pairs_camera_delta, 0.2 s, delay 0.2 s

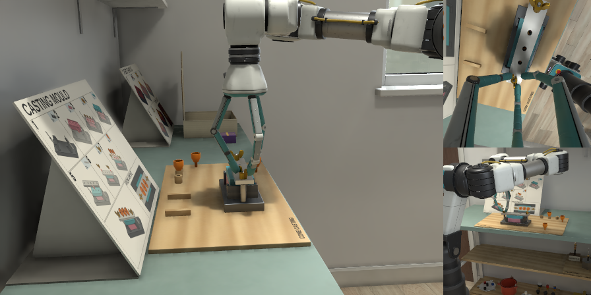R 47 40 911, 2 98 22, 99 1 -16, 21, tips 0 -18 200, 14 8 200, -14 10 200. Base. Camera 334, -2 -98 -22

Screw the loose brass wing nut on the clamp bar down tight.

position x=+3 y=+2 z=-4 rotation rx=+0.5 ry=+29.2 rz=+6.6 thumb thumb_x=+0 thumb_y=+1 thumb_z=+0 index index_x=-1 index_y=+1 index_z=+0 middle middle_x=-2 middle_y=-2 middle_z=+0 | base forward=+0 left=+0 turn_left=+0.0
